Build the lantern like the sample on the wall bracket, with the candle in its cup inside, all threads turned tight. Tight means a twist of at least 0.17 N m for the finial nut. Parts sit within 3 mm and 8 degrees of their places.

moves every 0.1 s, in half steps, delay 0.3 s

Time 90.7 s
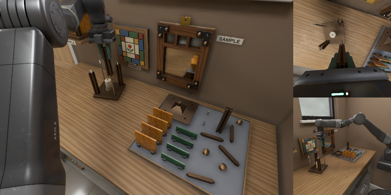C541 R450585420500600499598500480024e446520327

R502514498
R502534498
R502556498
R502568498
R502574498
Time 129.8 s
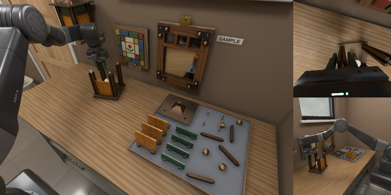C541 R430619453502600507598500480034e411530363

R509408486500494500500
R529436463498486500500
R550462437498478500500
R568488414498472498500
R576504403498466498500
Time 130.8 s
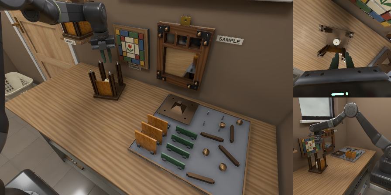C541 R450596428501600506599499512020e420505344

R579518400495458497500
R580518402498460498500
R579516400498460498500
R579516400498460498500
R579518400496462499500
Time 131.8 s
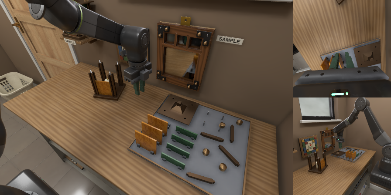C541 R493606375500600501566499575020e441492322

R542540444500490498500
R523536471500496498500
R507526486
R499512496
R498502498
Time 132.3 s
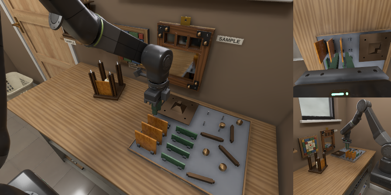C541 R509615356500600500552500586020e452493316

hold
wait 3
R496498501
R496498503
hold
hold
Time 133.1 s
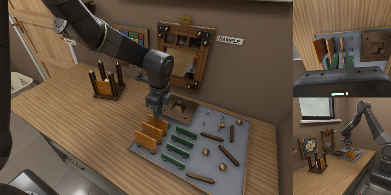C541 R510618355500600500551500586020e454495317

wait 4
R498510498
R498524498
R500536498
R500542498
R498534498
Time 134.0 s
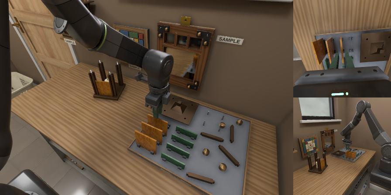C541 R510618355500600500551500586020e454495318

R498522498
R498510498
R498506498
hold
hold
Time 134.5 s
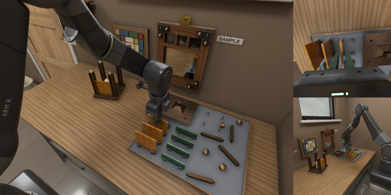C541 R510627355500600500551500586020e458500322

R500498498500500500480
hold
hold
hold
hold
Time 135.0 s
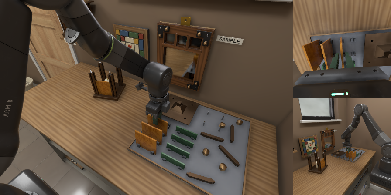C541 R510629355500600500551500586020e458500322

hold
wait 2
R498482498
R496460501
R493426506500498500500
R485402517500496500500
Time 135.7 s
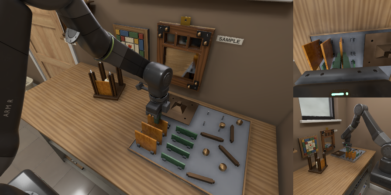C541 R510629355500600500551500586005e458500322

R468398543500494502500
R449410570500492502500
R437428589500490502500
R430444598500490502500
R427454601502490502500
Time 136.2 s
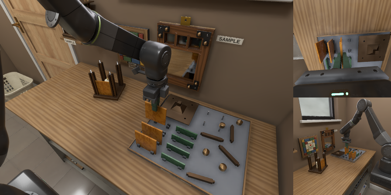C541 R506610360500600500549500587005e450492316

R427460603502488502500
R427462601502488502500
R427464603500490502500
R425464603500490502500
R425462603502488502500
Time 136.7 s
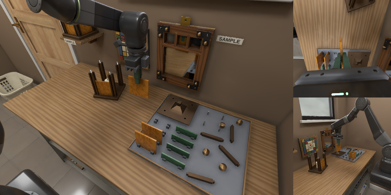C541 R488595386498600500540500592005e438491322

R427462601502488502500
R427462601503490504500
R427462603503492504500
R429462600502492502500
R430468598502490502500
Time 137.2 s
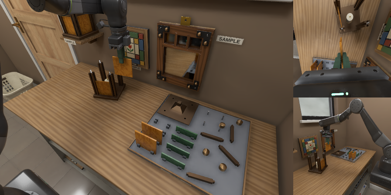C541 R470586411497600500531501595005e430498335

R434476593502492502500
R444498577
R460518555500498500500
R481526528
R495524507
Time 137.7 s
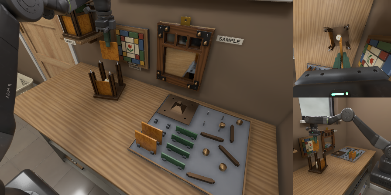C541 R449577441495600501523500597005e422514352

R501510496
R501500496
hold
hold
hold
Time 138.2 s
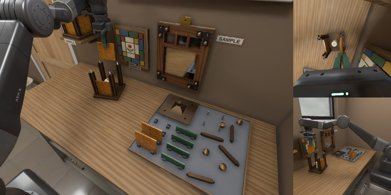C541 R444583449495600501522500598005e420524359

R501498496
R503498493
R505496493
hold
hold
hold
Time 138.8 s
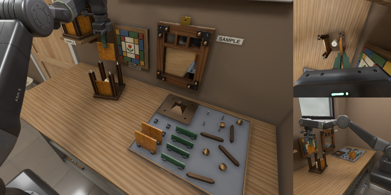C541 R444583449495600501522500598005e420524359

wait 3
R500508498502500502500
R498518498
R500520498
R500518498
R501514496
R501510496
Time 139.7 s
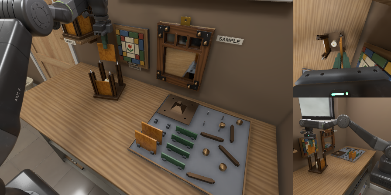C541 R444585449495600502522500598005e420523359

R501504496
R504502497
R504504497
R501508496
hold
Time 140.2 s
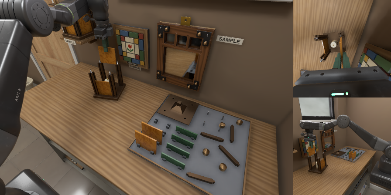C541 R444589449495600502522500598005e420523359

hold
hold
R498508498499500496500
R496520499498500490500
R494532499
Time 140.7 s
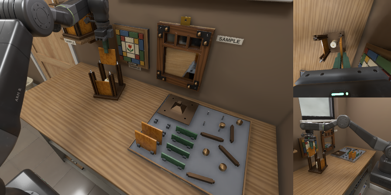C541 R444591449495600502522500598005e420524359

R496540499499500496500
R499554496
R499564496
R502570498
R502570498
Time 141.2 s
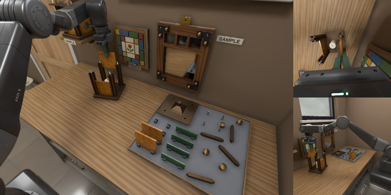C541 R443596449499600500522500598005e419525360

R502568498
R499566496
R500552498
R500536498
R501522496
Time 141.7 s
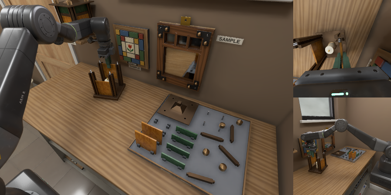C541 R443616449500600500522500598005e419531363

R501512496
R502502498
hold
hold
R500500498500500500511
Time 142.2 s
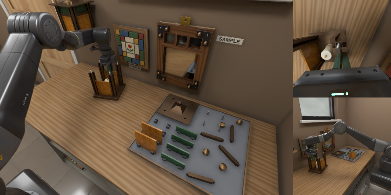C541 R443626449500600500522500598005e419535365

hold
hold
hold
hold
hold
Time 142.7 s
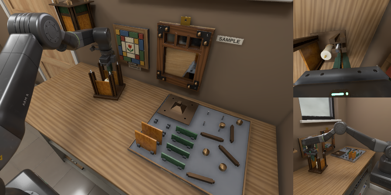C541 R443626449500600500522500598005e419535365

hold
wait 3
R501480496
R501456496500500500504
R503422493
R509398484502502500500
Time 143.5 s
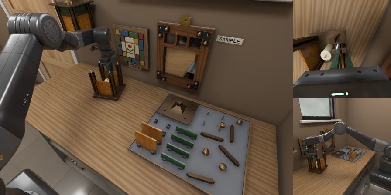C541 R443627449500600500522500598016e419536365

R525394454502506500500
R541410424500510500500
R557440400498512502500
R564472387498512502500
R567496382500512500500
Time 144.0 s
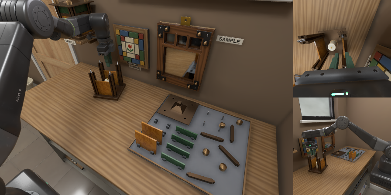C541 R445607445500600501524499597020e420523358

R567506380500510498500
R565512380498510498500
R566516382498510500500
R566518382500510500500
R567516382500512500500
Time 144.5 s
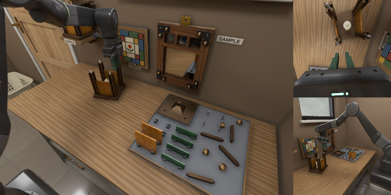C541 R462600416500600501534499594020e427501339

R566516382500510500500
R566518382498510498500
R566518382498510498500
R566516384500508500500
R564518385500508500500
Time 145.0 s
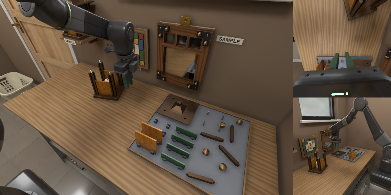C541 R480604385499600501543499590020e435491324

R563522389500508498500
R552532406
R538540429498502500500
R520538459498502500500
R509528484
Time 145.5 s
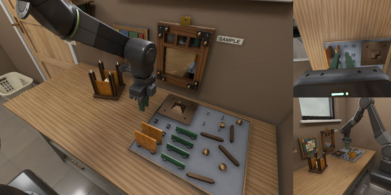C541 R498610354500600501550499587020e445488312

R499514494
hold
R498498498
hold
hold
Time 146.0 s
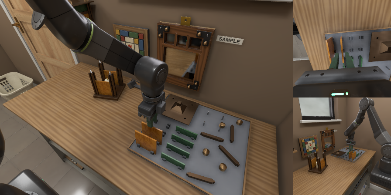C541 R503618344499600500551500586020e451490312

hold
R496500501
R495500503
hold
hold
hold
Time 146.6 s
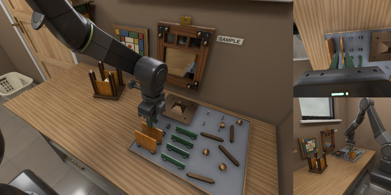C541 R503618344500600500551500586020e451490312

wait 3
R500508498
R500522498500500498500
R500534498
R498540498
R498534498
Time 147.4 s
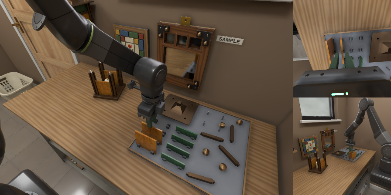C541 R503620345500600500551500586020e451491312

R498522498
R500510498
R500504498
hold
hold
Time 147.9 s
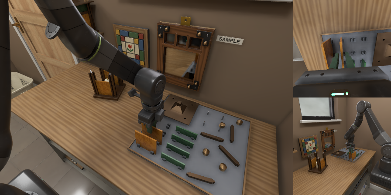C541 R503628344500600500551500586020e455495316

R498498500500500500480
hold
hold
hold
hold
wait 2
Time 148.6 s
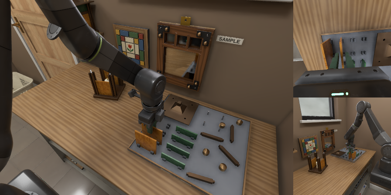C541 R503629345500600500551500586020e456495317

hold
R498484498
R498462498
R495428503500504500500
R489402508500510500500
R475392528502516500500
R457398548502524500500
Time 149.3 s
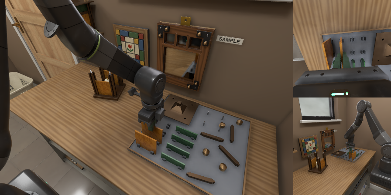C541 R503627344500600500551500586005e454493315

R441412569502532500500
R433428581502540500500
R426446587502542502500
R421458592502542502500
R419466594502540502500
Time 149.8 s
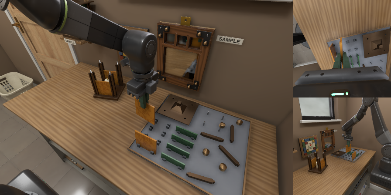C541 R495600354501600501566499575005e439483307

R419472594502540502500
R419474594502540502500
R420474596504538501500
R420472596504538501500
R419472594502538502500
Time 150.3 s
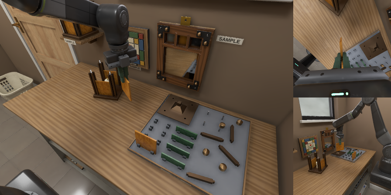C541 R476589377501600502588498548005e429483312

R419472594502536502500
R419472594502534502500
R421472594502532502500
R421474594504530501500
R423478592504528501500
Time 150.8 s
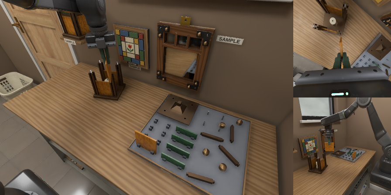C541 R455583403501600503599498514005e420488324

R426486587502526502500
R441506569502518502500
R459526549502508502500
R480530522
R495524505
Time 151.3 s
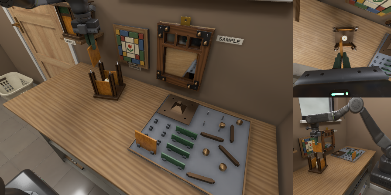C541 R433576428502600505599499486005e412499339

R501512496500500500500
hold
hold
hold
hold
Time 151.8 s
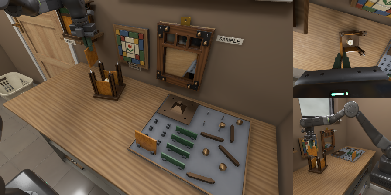C541 R426583438501600505598500480005e409505345

hold
R503496495
hold
R503496495
hold
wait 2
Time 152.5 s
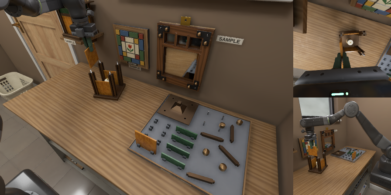C541 R426583438501600505598500480005e409505345

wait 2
R502506498
R502516500502502500500
R502522500
R502520498
R501514496
R501508496
R499504496
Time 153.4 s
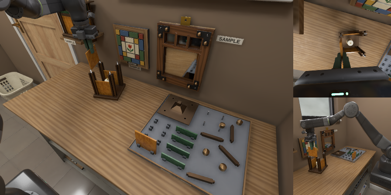C541 R426585438502600505598500479005e409505346

R499502494
R499504494
R501506496
R502504498
hold
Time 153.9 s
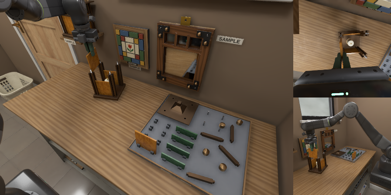C541 R426589438502600506598500479005e409506346

hold
R502506500494500501500
R503520504490500502500
R501534504492500502500
R500542500
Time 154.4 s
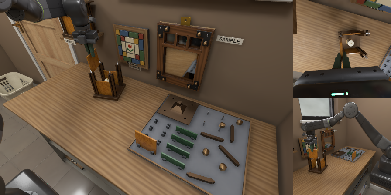C541 R426591437502600505598500479005e409506346

R499554496
R501564496
R502568498
R502570498
R502568498500500500500
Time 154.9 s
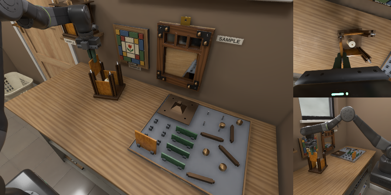C541 R426601438501600501598499479005e410512351

R501566496
R500552498
R500536498
R502522498
R502512498
